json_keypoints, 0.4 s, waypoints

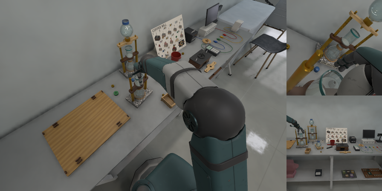R 284 632 230, -2 2 -100, 39 92 1, 96, tips 15 -12 123, 21 105 124, 4 105 126. Base. Head 50 57. Camera -15 227 788, 35 42 -84, 77 -64 0
{"arm": {"points": [285.7, 629.6, 349.5, 261.2, 578.5, 228.8, 306.0, 685.5, 230.2], "thumb": [15.0, -11.7, 123.1], "index": [21.0, 105.2, 124.3], "middle": [3.9, 104.7, 125.8]}, "base": [0.0, 0.0, 0.000], "head": [0.873, 0.996]}

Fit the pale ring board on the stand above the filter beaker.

{"arm": {"points": [284.7, 625.8, 382.1, 260.2, 574.9, 261.4, 304.8, 681.6, 262.8], "thumb": [14.8, -11.9, 122.7], "index": [21.0, 104.9, 123.9], "middle": [4.0, 105.0, 125.8]}, "base": [-0.1, 0.0, 0.000]}
